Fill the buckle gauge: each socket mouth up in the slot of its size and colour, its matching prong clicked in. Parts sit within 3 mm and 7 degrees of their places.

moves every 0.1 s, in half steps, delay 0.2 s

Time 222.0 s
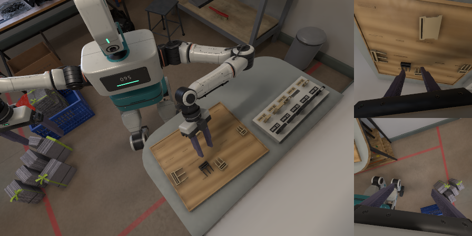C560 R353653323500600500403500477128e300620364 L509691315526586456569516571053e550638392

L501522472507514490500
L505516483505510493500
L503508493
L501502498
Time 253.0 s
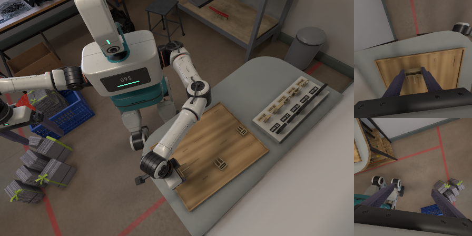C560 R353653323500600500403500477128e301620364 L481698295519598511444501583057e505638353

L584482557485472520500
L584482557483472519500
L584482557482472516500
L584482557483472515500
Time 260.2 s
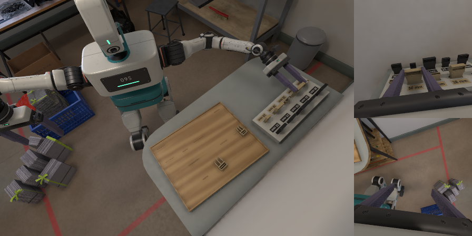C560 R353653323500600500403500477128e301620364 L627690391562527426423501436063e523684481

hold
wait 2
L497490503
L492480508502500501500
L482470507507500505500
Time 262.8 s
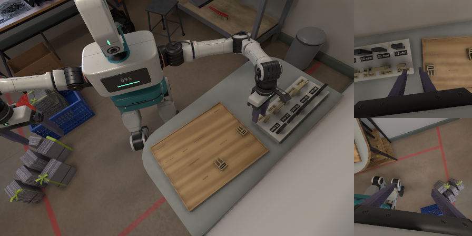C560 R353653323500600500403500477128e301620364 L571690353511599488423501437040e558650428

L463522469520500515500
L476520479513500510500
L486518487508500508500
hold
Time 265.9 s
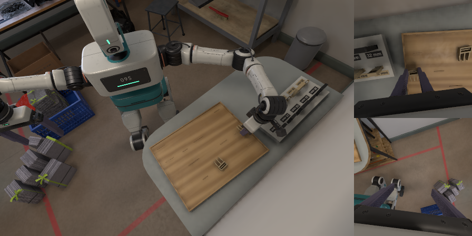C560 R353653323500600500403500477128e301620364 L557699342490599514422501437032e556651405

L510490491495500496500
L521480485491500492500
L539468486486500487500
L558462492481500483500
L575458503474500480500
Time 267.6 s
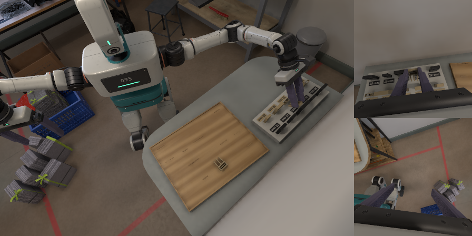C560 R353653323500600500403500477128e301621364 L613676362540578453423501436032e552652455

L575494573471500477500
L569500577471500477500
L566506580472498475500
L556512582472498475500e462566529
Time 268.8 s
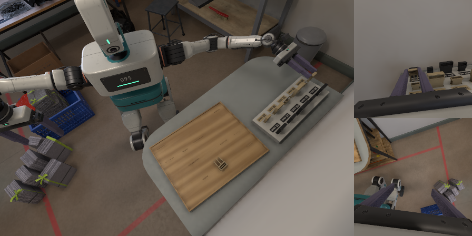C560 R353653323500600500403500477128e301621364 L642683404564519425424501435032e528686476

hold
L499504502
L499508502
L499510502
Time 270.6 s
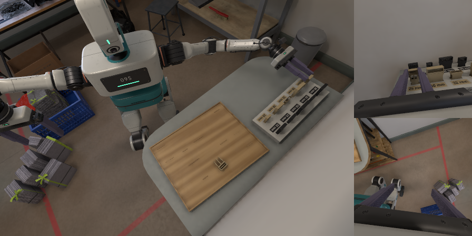C560 R353653323500600500403500477128e301621364 L641689404564518425424501435032e527689475

L500516500
L500514500
L500512500
L502512501
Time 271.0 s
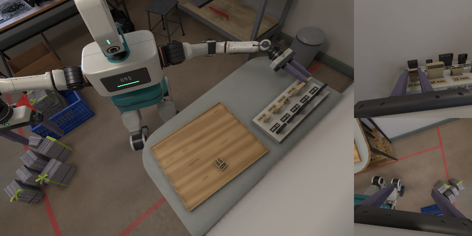C560 R353653323500600500403500477128e301621364 L641692404564518425424501435032e527691474

L502512501
hold
L500502500
L500494500
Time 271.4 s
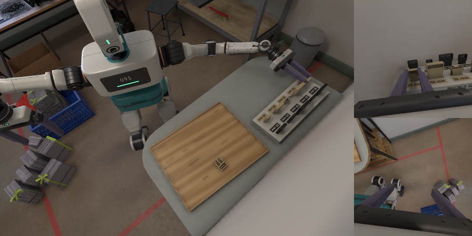C560 R353653323500600500403500477128e301621364 L641692404564517425424501435032e526692474

L500492500
hold
hold
hold
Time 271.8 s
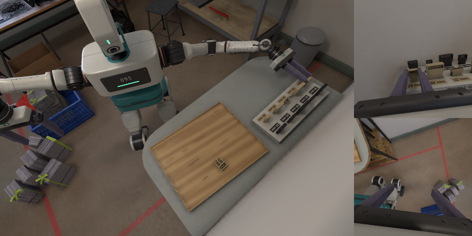C560 R353653323500600500403500477128e301621364 L641691404564518425424501435032e527690475

L500504500
L502506501500500500514
L502506501500500500508
hold
hold
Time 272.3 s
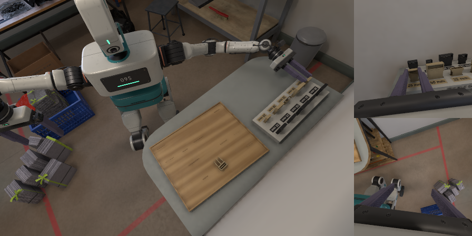C560 R353653323500600500403500477128e301621364 L641692404564518425424501435032e527691474

hold
hold
hold
hold
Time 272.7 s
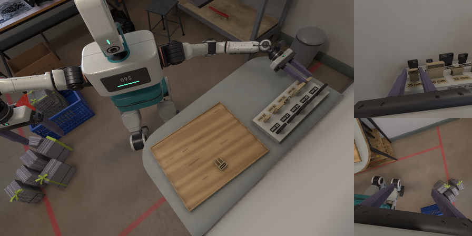C560 R353653323500600500403500477128e301621364 L642692404564518425424501435041e527691474

L495488507
L488476508
L478466501503500503500
L465460490508500508507
L446460468511500509500e487436547
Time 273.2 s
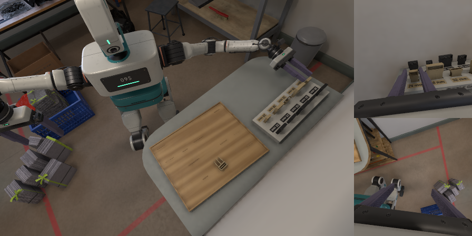C560 R353653323500600500403500477128e301621364 L640690405564518425424501435040e526689476

L429466446513500510500e488424545
L421476434514500513500e493412538
L417482428513502514500e500412526
L418488426513502514500e512426507
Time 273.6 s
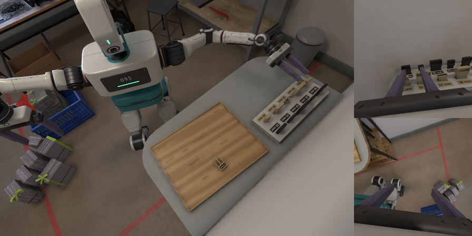C560 R353653323500600500403500477128e301621364 L631683401563527427424501435047e523676486

L421492425515500515500e523452492
L421494425513500514500e529470484
L421496425513500514500e540478471
Re500496504 L421498425516500513500e549480462
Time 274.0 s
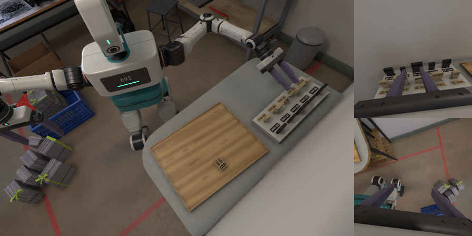C560 R353653323500600500403500477128e301621364 L611679383559543431423502436047e525660488

L421500425516500513500e556480450
L423500424513500514500e562480441
L423506424513500514500e565480428
L422508423516500513500e568488411
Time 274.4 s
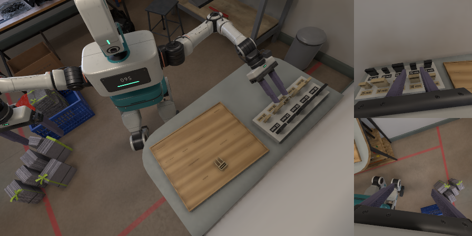C560 R353653323500600500403500477128e300620365 L594678367554556437424502435047e535655480

L422504423516500513500
L422508423515500515500
L422510423515500515500
L423512424514502513500
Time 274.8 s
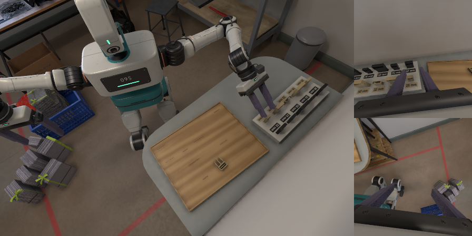C560 R353653323500600500403500477128e301620365 L577679351548568445424501435047e550652461

L423514424514502513500
L424516422516500513500
L424516422516500513500e501492370
L423520424514500513500
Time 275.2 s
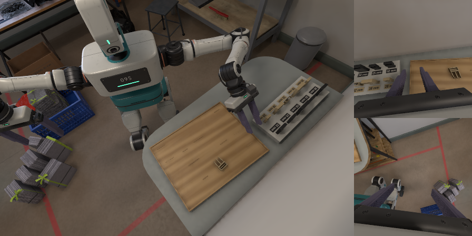C560 R353653323500600500403500477128e301620365 L560682334540578453423501436047e558650434

L425522425514500513500
L425532425515500515500
L428536428514500513500
L442538443511500511500
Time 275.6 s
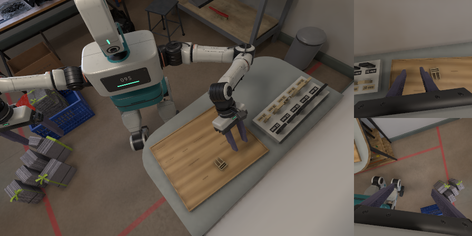C560 R353653323500600500403500477128e301620365 L543686318532587463424501435047e556649405

L456538455509502510500
L475534472506502507500
L487530486503500503500
L495516496
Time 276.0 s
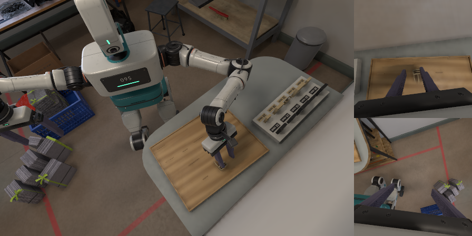C560 R353653323500600500403500477128e301620365 L530694305524593472424501435047e549651387

hold
hold
hold
L500512500
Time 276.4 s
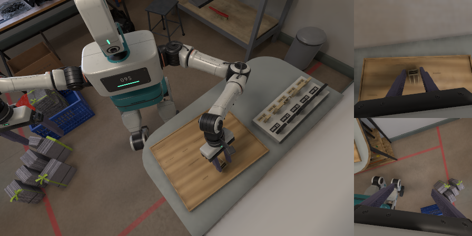C560 R353653323500600500403500477128e301620365 L528698303523594474424501435047e547652385

L502522501
L502526501
L500524500
L500518500
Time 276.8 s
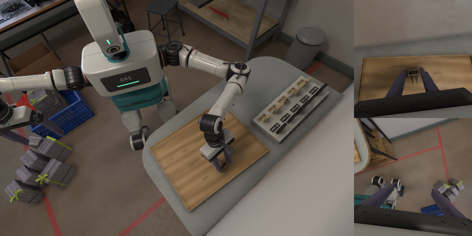C560 R353653323500600500403500477128e301620365 L528701303523594474424501435047e548653386

L500510500
hold
hold
L500500500502500501460
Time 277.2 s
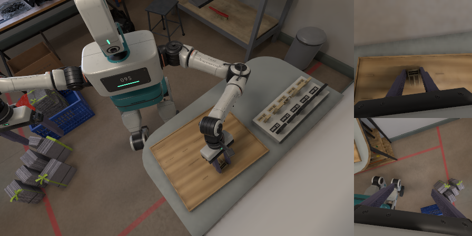C560 R353653323500600500403500477128e301620365 L528704303523594474424501435047e548655386

L500500500502500501460
L498500499500500500460
hold
L500500500500500500461
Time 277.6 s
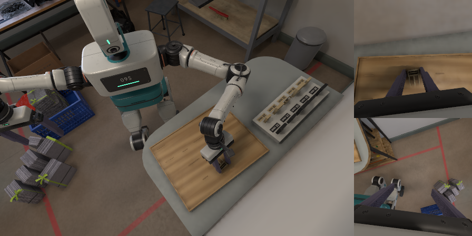C560 R353653323500600500403500477128e301620365 L528705303523594474424501435047e548655386

hold
L500498500
L500492500
L500484500
L500480500e502484501
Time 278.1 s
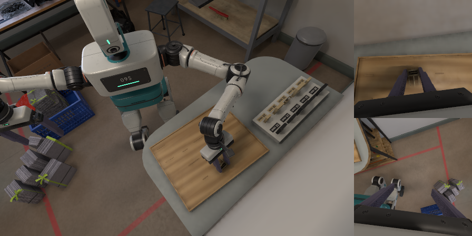C560 R353653323500600500403500477128e301620365 L528704303523594474424501435039e548655386

L500480500
L500486500
L500496500
hold
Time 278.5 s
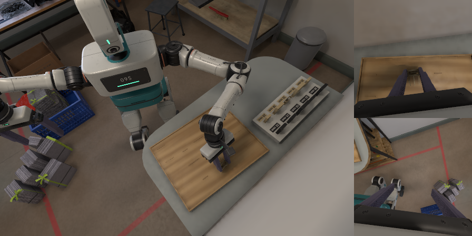C560 R353653323500600500403500477128e301620365 L528700303523594474424501435039e548652386

hold
L498492506
L490486513
L482484523
L473488532502500501500
L466494544
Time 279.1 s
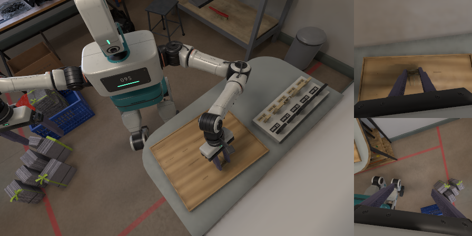C560 R353653323500600500403500477128e301620365 L527698305523594474424501435039e548651386

L462502549
L468516541502500501500
L478526527504500502500
L489530515
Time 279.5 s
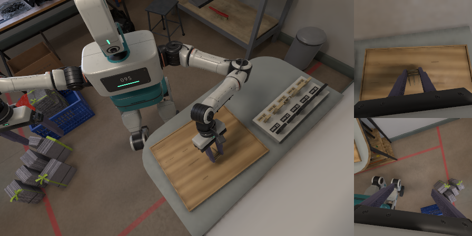C560 R353653323500600500403500477128e301620365 L520697313523594474424501435039e549651389

L496528505
L500518500
L501508498
hold
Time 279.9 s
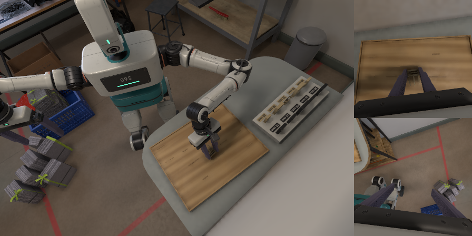C560 R353653323500600500403500477128e301620365 L517703317522594476424501435039e550653390

L500502500
hold
hold
L500500500500500500514
L500500500500500500508
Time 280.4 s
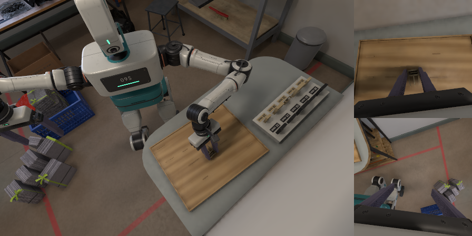C560 R353653323500600500403500477128e301620365 L517704317522594476424501435039e550654390

hold
hold
hold
hold
hold
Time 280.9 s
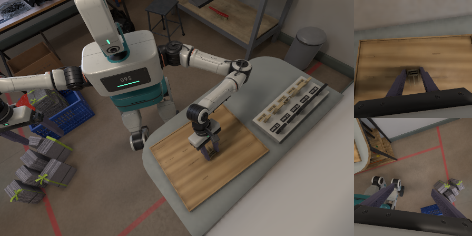C560 R353653323500600500403500477128e301620365 L517704317522594476424501435047e550654390

hold
L500488500
L500476500
L500478500507500505500
L500484500512500512500
L500490500519500517500
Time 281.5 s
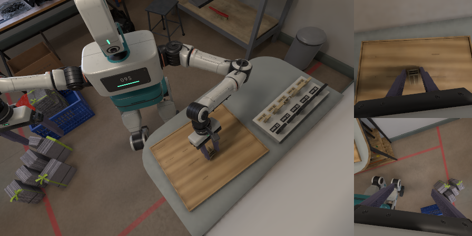C560 R353653323500600500403500477128e301620365 L517701317522595476424501435047e550653390

L500494500524500521500
L498494499527500524500
Re500500500 L500494500527500524500e483484473
L500494500527500522500e481474473
